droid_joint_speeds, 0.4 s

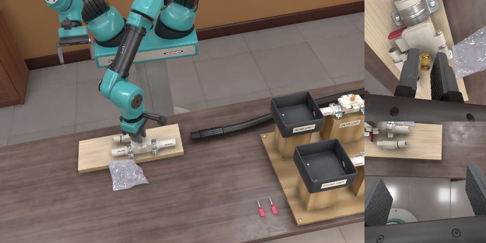R joints -9 7 128 93 -19 62, 489 -211 309, 70 3 -71, 22 -96 18, 94. L joints -25 61 81 -25 49 -76, 694 -38 96, 0 1 -100, 88 -48 0, 19. Camera 1591 114 1085, -69 0 -73, 10 99 -9

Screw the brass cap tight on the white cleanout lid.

[0.00, 0.00, 0.00, 0.00, 0.00, 0.00, 0.00, 0.00, 0.00, 0.00, -0.01, 0.00, 1.96, 0.80]
